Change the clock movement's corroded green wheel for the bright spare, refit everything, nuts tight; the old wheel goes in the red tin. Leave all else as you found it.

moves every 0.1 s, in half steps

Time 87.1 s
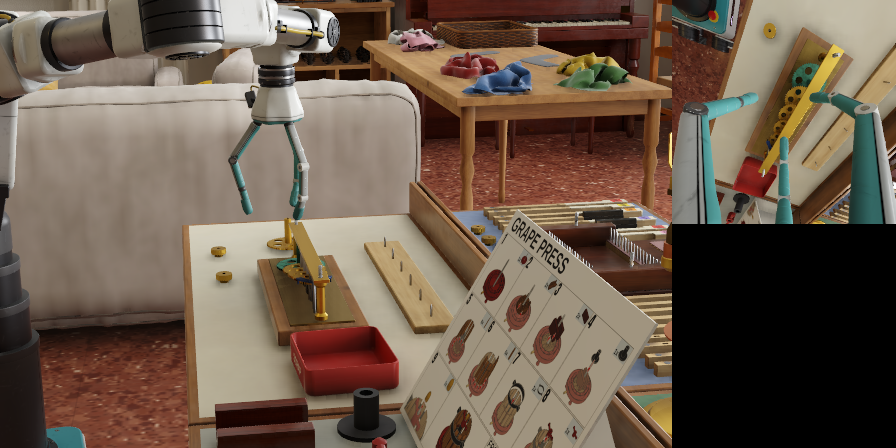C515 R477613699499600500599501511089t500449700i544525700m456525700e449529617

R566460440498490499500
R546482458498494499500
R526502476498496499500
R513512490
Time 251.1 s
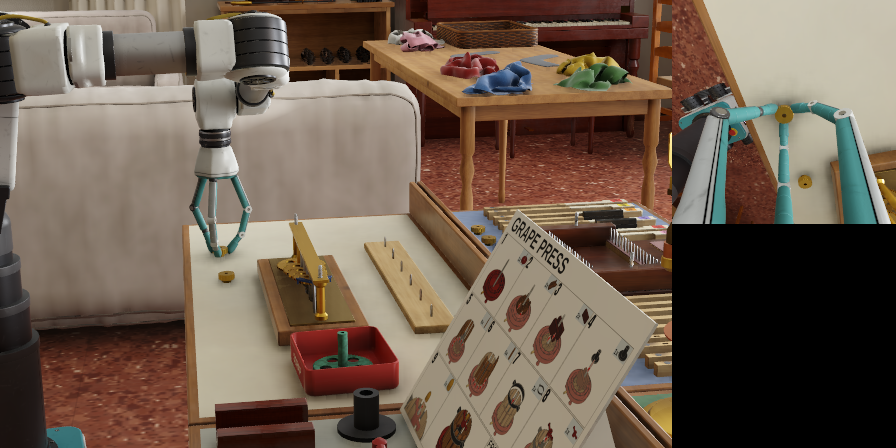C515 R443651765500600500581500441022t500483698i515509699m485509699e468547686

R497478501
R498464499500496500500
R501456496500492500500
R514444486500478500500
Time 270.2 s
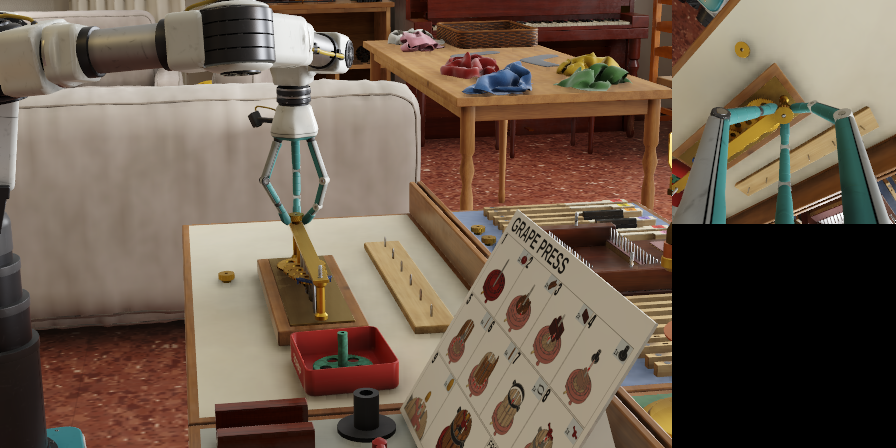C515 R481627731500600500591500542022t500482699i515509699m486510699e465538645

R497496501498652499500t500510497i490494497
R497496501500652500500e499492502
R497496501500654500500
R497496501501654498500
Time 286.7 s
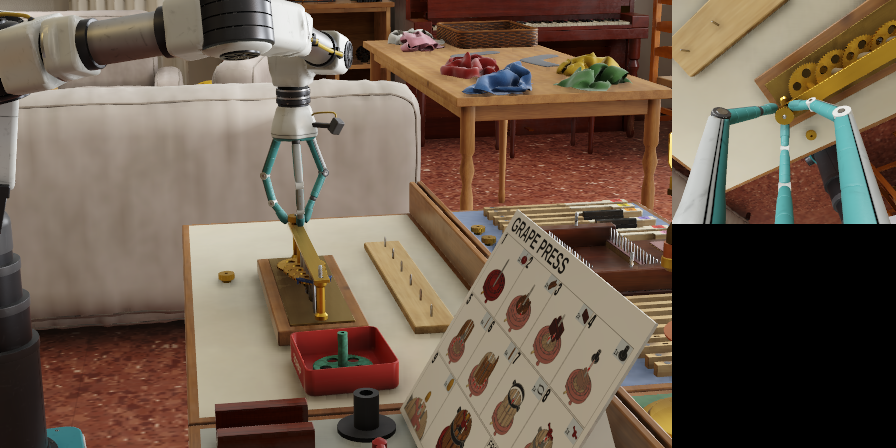C515 R481627731500600500419500441025t500482699i518504699m483512700e464532646

Rt500498500i501502500m498502500
Rt500496500i502503500m497502500
Ri502502500m499501500
hold
Rt500499500i500502500m500499500
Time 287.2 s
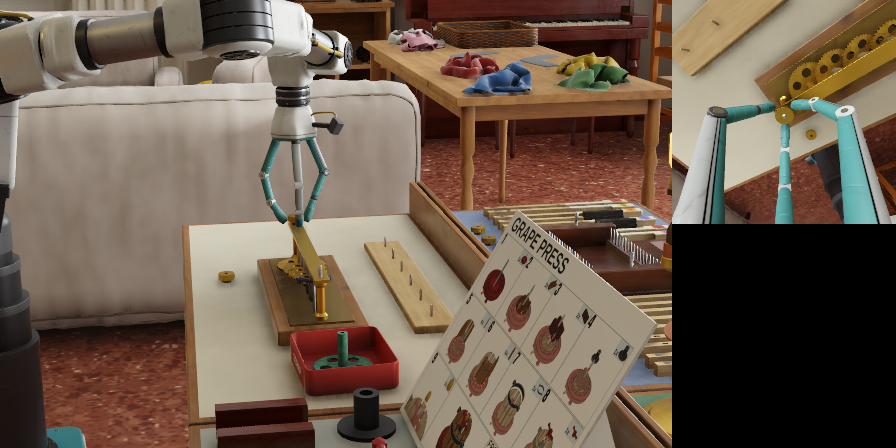C515 R481627731500600500419500441032t500478699i520508699m481513700e464532646

Ri500502500
R497498501500498500500i500502500
R496498500500496500500t500503500i497501500m502497500
Rt500505500i495500500m504496500
Rt500505500m504496500
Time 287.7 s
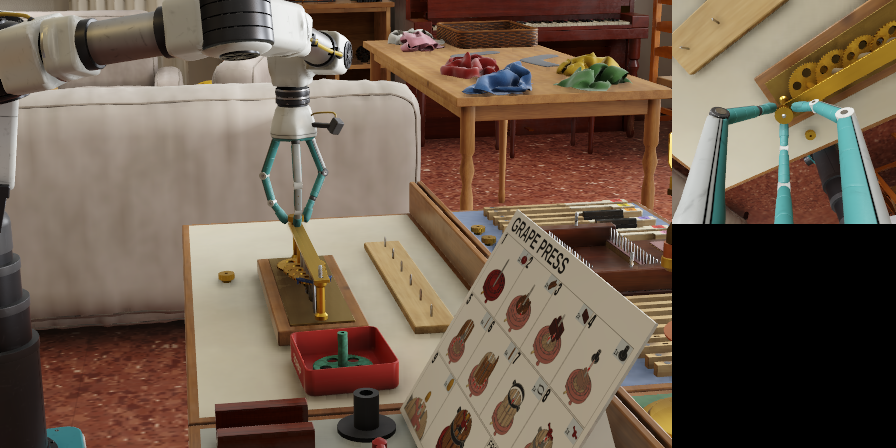C515 R481627731500600500420500440026t500481700i517510699m483510700e464533646

Rt500505500i496498500m505497500
Rt500501500i499500500m501499500
Rt500508497i491495497m510494496
Rt500515494i482490493m519489492
Rt500520492i475486489m525486489
hold
Ri477486490m523485489
hold
Rt500516495i481487493m519488492
Rt500513496i485489494m515490494
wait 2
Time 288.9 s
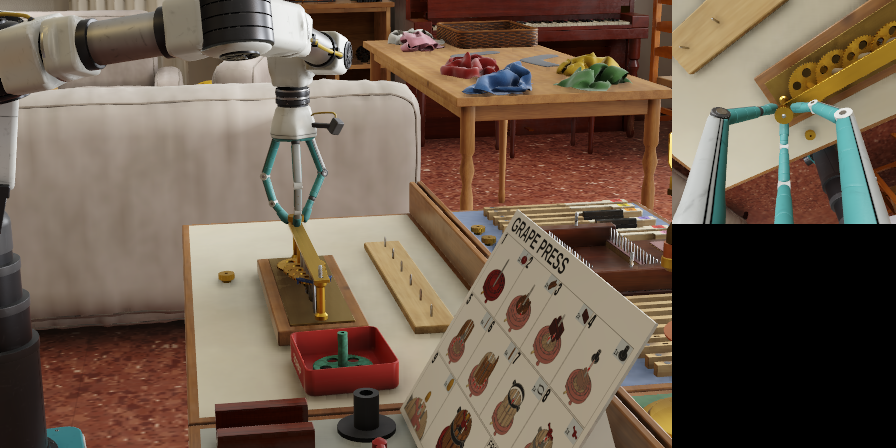C515 R481627731500600500420500440021t500483699i516509699m486508699e464533646

R497498501498530499500
R497498501498562499500
R497498501500588500500e499488504
R497498501500594500500i483491494m514488494
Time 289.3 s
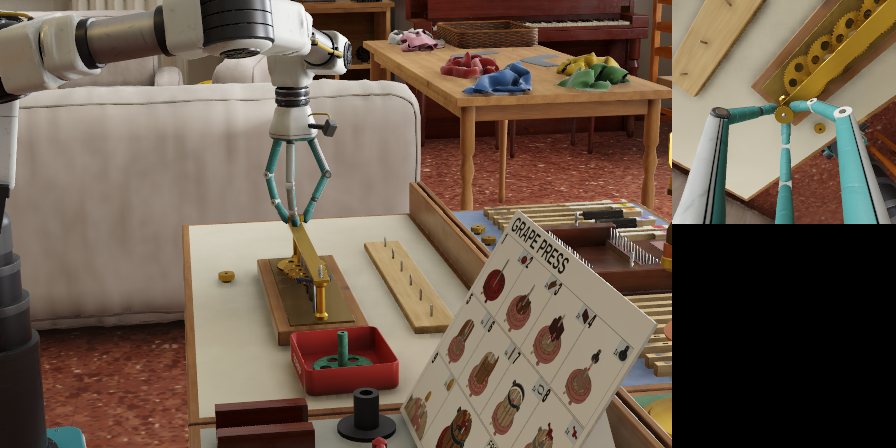C515 R481627731500600500406500467021t500483699i517506699m488511699e464532647

R498496499500570500500t500515495i479493493m514484493
R498496499500542500500t500517495i476492492m516481492
Rt500519493i473492490m517479490
Rm517478490
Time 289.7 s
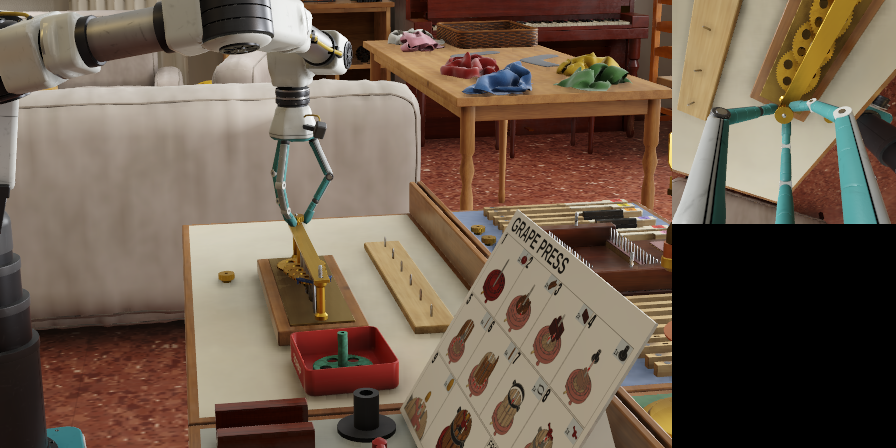C515 R481627731500600500400500490021t500483699i517506699m489511699e464530647

Ri474493490
Rm516477490
Rt500514495i480494493m514486493
Rt500505499i493498498m504494498
Rt500499500i501500500m500501500
Rt500499500m499501500
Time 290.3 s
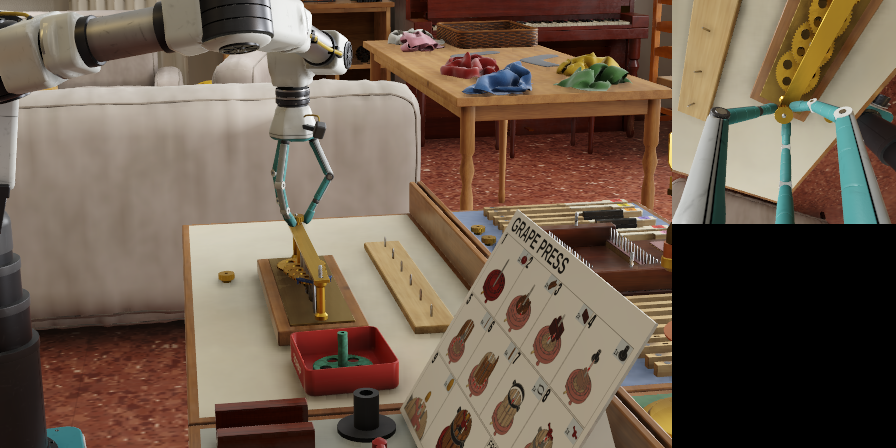C515 R481627731500600500400500491024t500481699i518507699m487512699e464530647

R497498501t500499500i502501500m499500500
Rt500498500i502501500m499500500
Ri502501500m498500500
hold
Rm498501500
R497498501500498500500t500499500i500502500m497500500
R497498501500496500500t500502500i497502500m501496500
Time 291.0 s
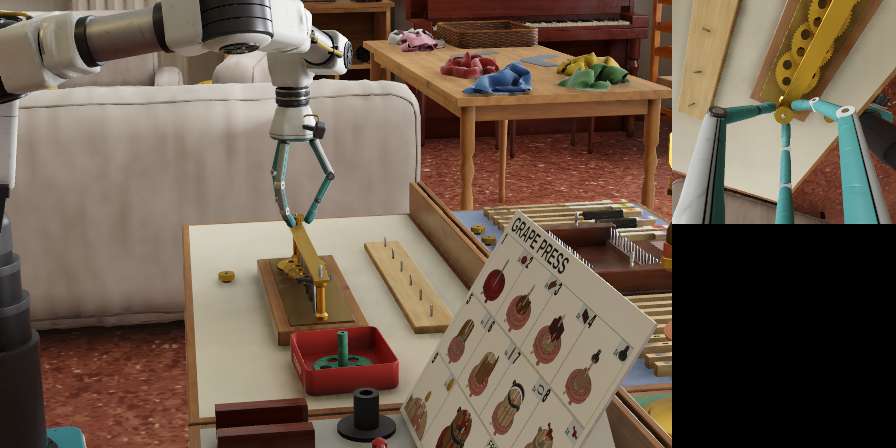C515 R481627731500600500400500491030t500479699i520508699m483513699e464530647

Rt500504500i496500500m503495500
hold
Rt500499501i497499501m499499500
Rt500499500i497499501
Ri496498500
Rt500508498i492496497m510494497
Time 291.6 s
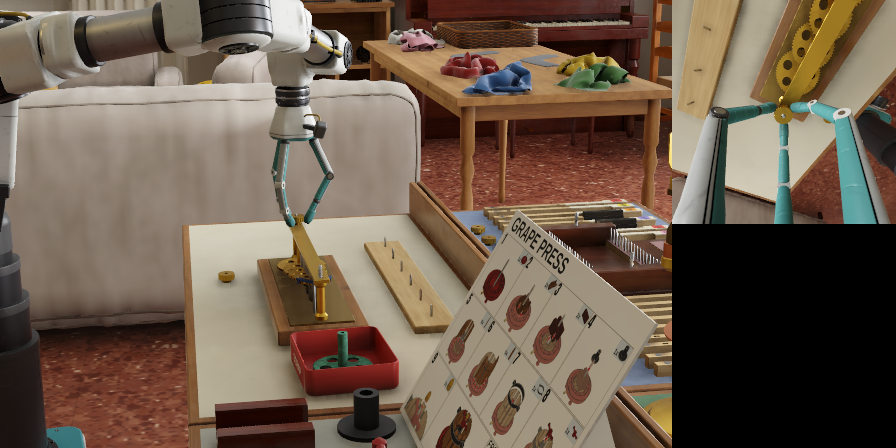C515 R481627731500600500401500489024t500481699i515508700m484509700e464530647

Rt500515495i484491493m519489493
Rt500520493i476487489m526485489
hold
Ri477486490m524486490
Rm523485490
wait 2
R497496501498530499500
R497496501498562499500
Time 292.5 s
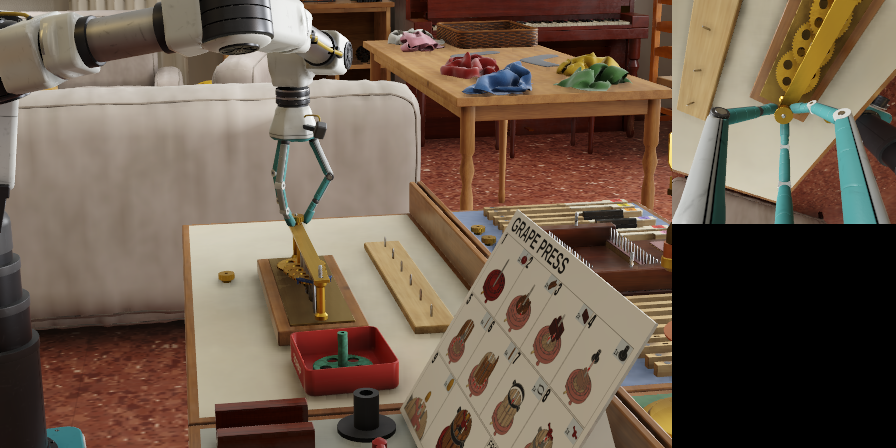C515 R481627731500600500400500492021t500483699i514508699m486510699e464530647

R497498501498588499500
R497498501500594500500i476489490m522484490
R496498499500572500500i474492490m519483491
hold
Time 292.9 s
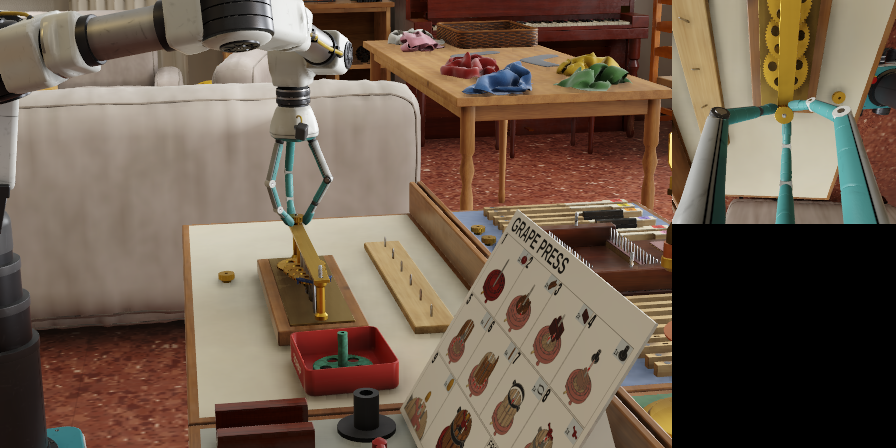C515 R481628731500600500407500536021t500483699i516503698m489512699e464530647

Ri473496490m517479490
Ri473498491m518477490
hold
Ri473499491m517476490
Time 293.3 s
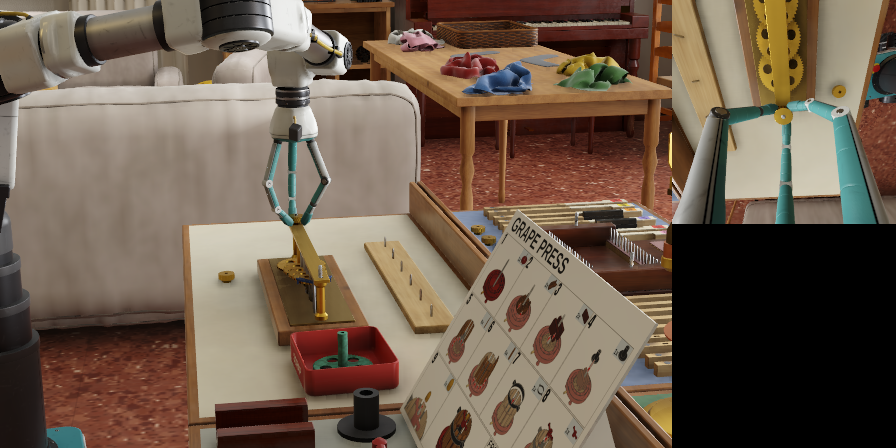C515 R481628731500600500410500543020t500483698i515503698m488512699e464530647

Rt500514496i480499494m514482493
Rt500505499i493500498m505494498
Rt500499500i501500500m500501500
Rt500499500m499501500
Rt500499500i501501500m498500500
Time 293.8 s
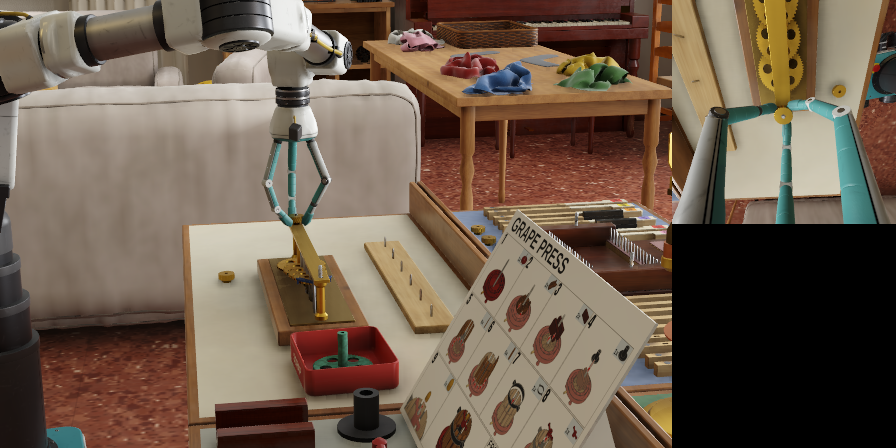C515 R481627731500600500410500543025t500481699i517503699m486513699e464529647

Rt500498500i501502500m498501500
Rt500495500i505505500m494502500
Rt500494500i504507500m494501500
Rt500497500m495499500
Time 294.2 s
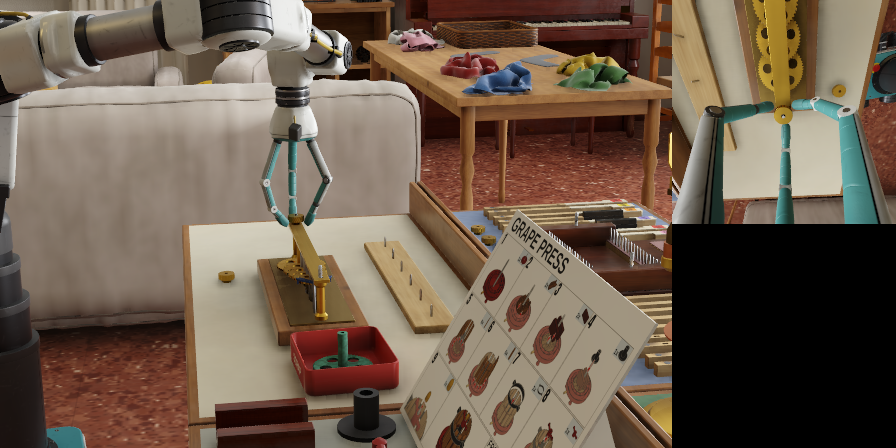C515 R481627731500600500410500543036t500475699i522510699m480514699e464529647

Ri501504501
hold
Rm499499500
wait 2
R497486501
R497474501
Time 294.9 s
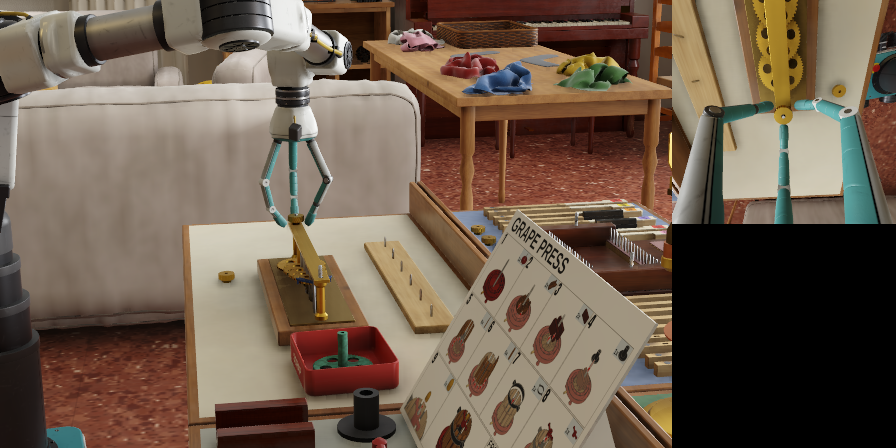C515 R481627731500600500410500543038t500475699i522512700m478512699e464529647

R497456501500498500500
R496446500500494500500
R482446497500478500500
R465458495500460500500e491478486
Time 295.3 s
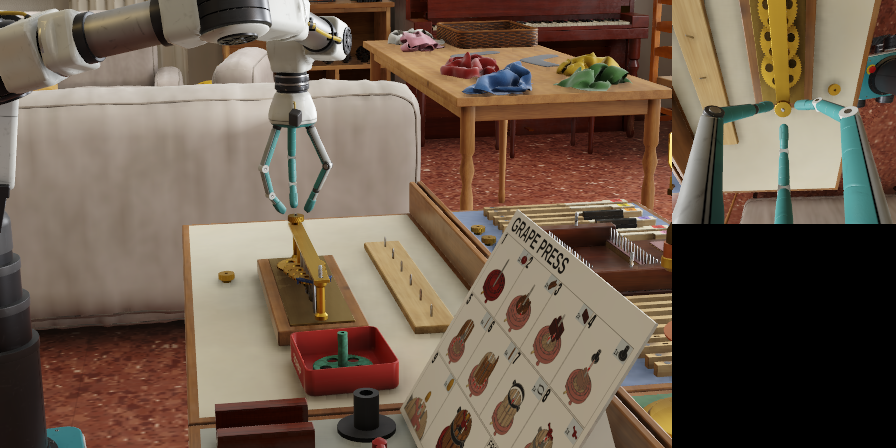C515 R480620731500600500408500540038t500475699i522512700m478512699e463527646

R446476490500436500500e491488479
R432494488500418500500
R426506486500404500500
R423510487500396500500
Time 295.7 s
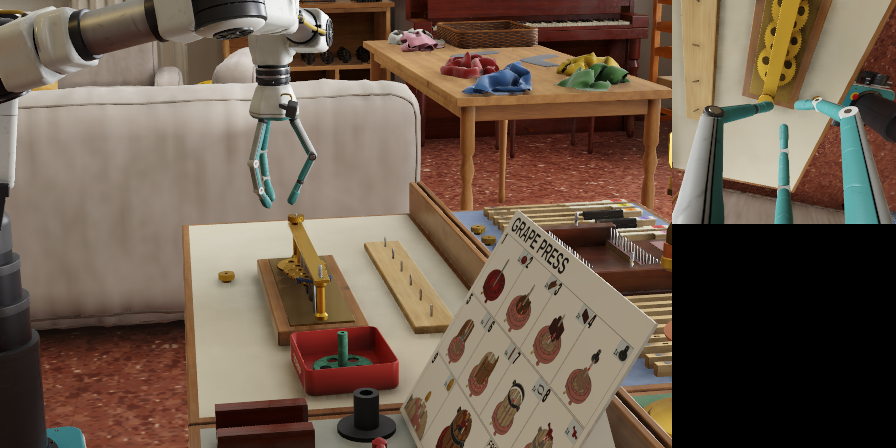C515 R471618729500600500400500502038t500475699i522512700m478512699e461525643

R425512488500394500500
R426512486500392500500
R426514486500392500500e498512489
R428518487500392500500e499512491
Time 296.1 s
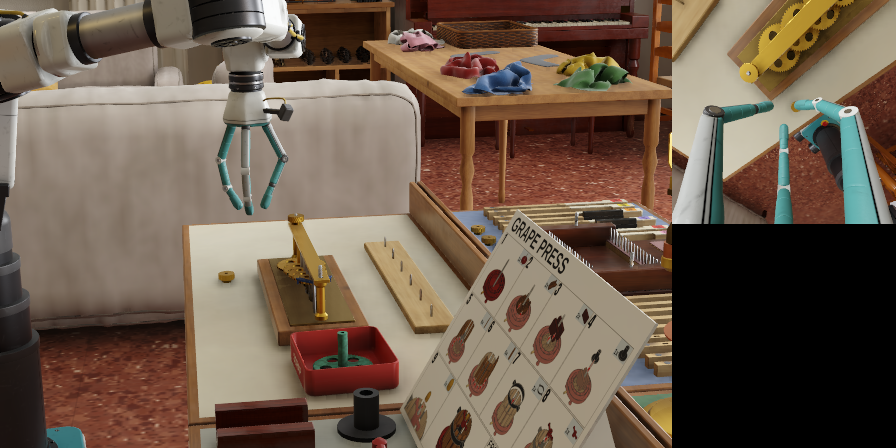C515 R460620727500600500415500447038t500475699i522512700m478512699e461527641

R432532488500394500500e502520494
R440544490500398500500e504528500
R453560493500410500500e507534503
R469570497500428500500
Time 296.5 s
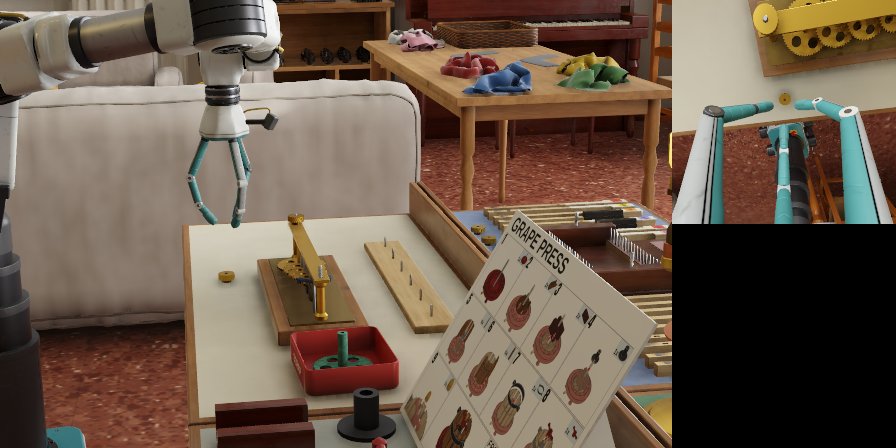C515 R451627725500600500456500410038t500475699i522512700m478512699e462530641

R483578500500452500500
R492580499
R496568500
R496552500
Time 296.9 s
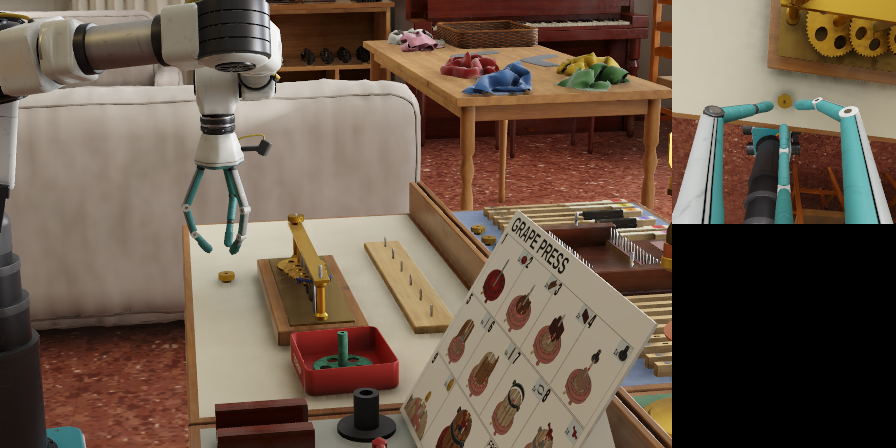C515 R449639725500600500476500403038t500475699i522512700m478512699e464537643

R497534501
R497518501
R497508501
hold
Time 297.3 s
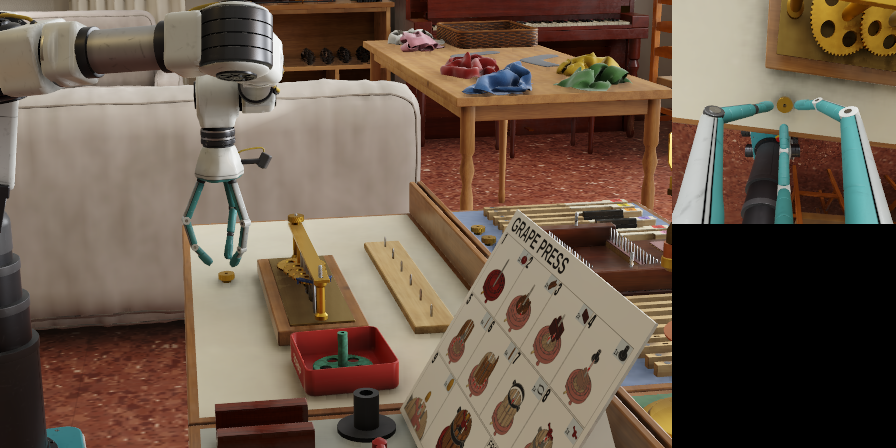C515 R449644725500600500476500403038t500475699i522512700m478512699e464539644

hold
hold
R502504501
R504512501
R506524500
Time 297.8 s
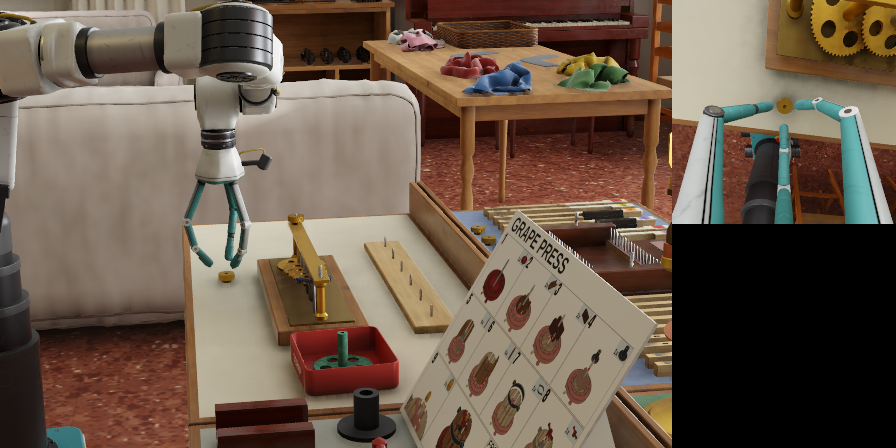C515 R449644725500600500476500403038t500475699i522512700m478512699e464540644

R504532501
R502532501
R499528502
R499520502
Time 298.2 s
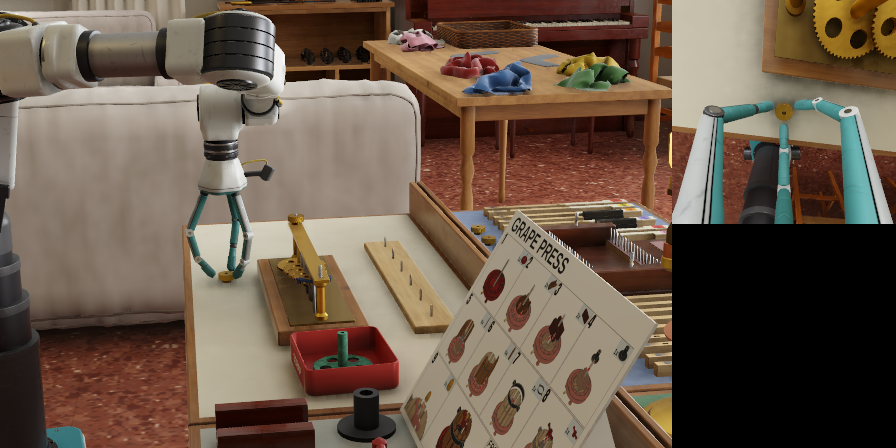C515 R450649725500600500476500403038t500475699i522512700m478512699e465543644

R499512502
hold
hold
hold
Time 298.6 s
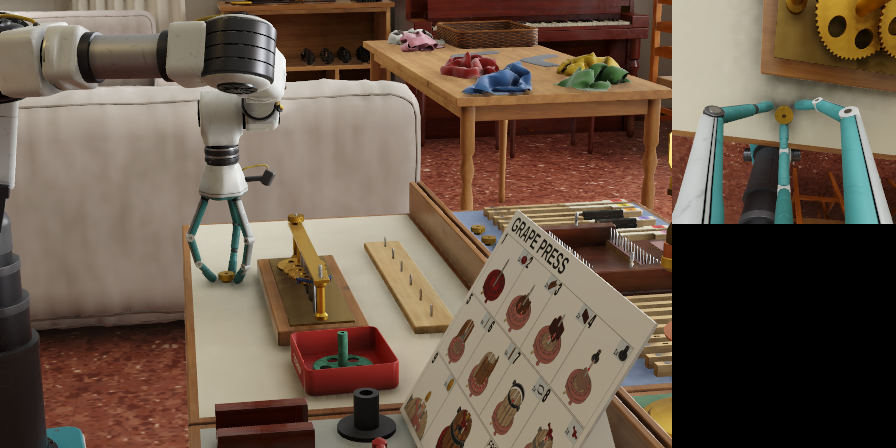C515 R450651725500600500476500403038t500475699i522512700m478512699e465544645

Rt500504501i495498500m504498500
hold
Rt500505500i495498500m504498500
Rt500506500i495497500m504498500
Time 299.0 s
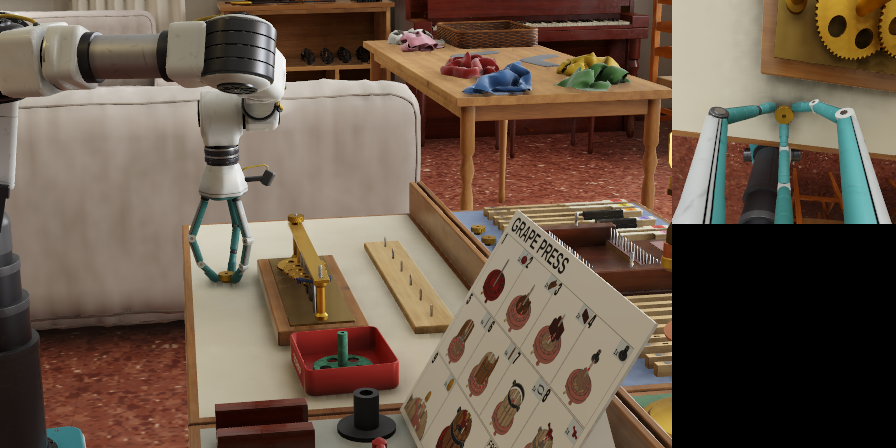C515 R450651725500600500476500403027t500480700i517510700m482510699e465544645

Rt500506500i495497500m504498500
Rt500505500i499500500m501500500
Rt500504498i495497498m505497498
Rt500507497i489493496m511493496
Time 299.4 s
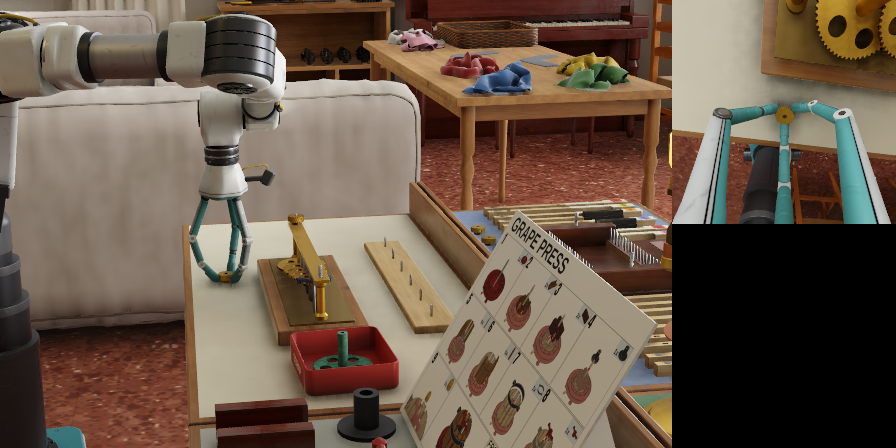C515 R450651725500600500476500403023t500484699i515509700m483510700e465544645

Rt500508497i487492495m514491495
Rt500506498i490495496m511493496
hold
Rm511494496
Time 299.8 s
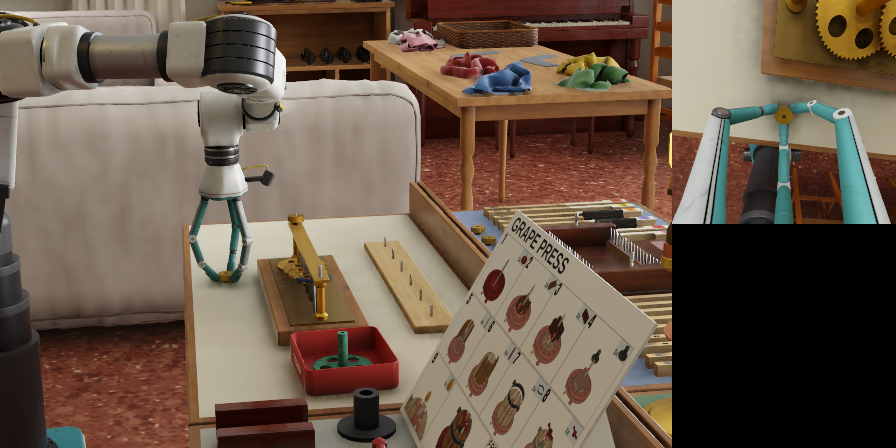C515 R450651725500600500476500403022t500484699i515508699m484509699e465544645

Rt500507498
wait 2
R497488501
R497478501e498484495
R497464501
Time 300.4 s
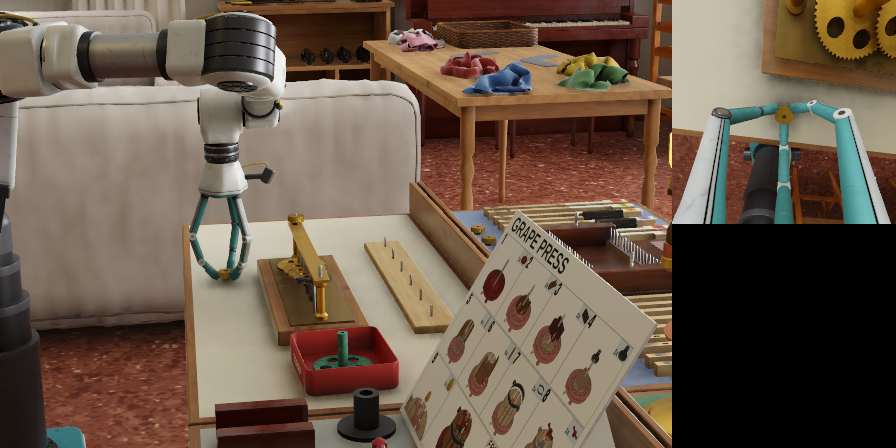C515 R450650725500600500476500403022t500484699i515508699m484509699e465543644

R498452499i490497497
R501432498500494500500
R503412493500486500500
R514404475500468500500t500508498i489495497m513493496
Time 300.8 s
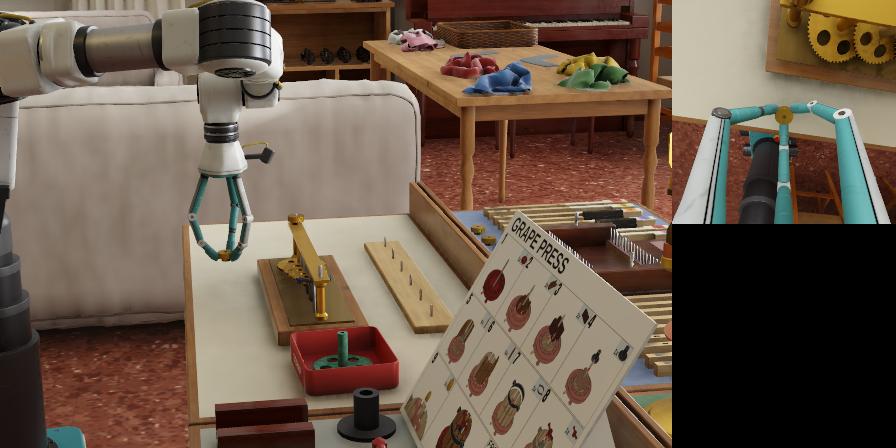C515 R450639724500600500480500402022t500484699i514509699m483509699e464538642

R526408454498454499500t500509497i488494496m514493495
R540428430498440499500t500510496i486493495m516492494
R550450414500430500500t500509497e450486397
R553466407499424502500m515491495
